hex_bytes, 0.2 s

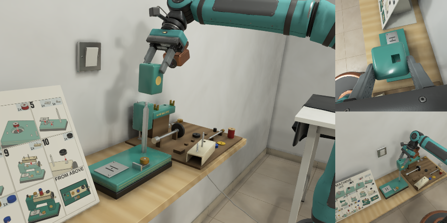R -33 96 822, -33 81 -48, -82 0 57, 54. Base. Camera 405, 2 27 96, 100 -7 0

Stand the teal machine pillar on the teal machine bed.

78C7FE8A87EB8157F39C0800800800
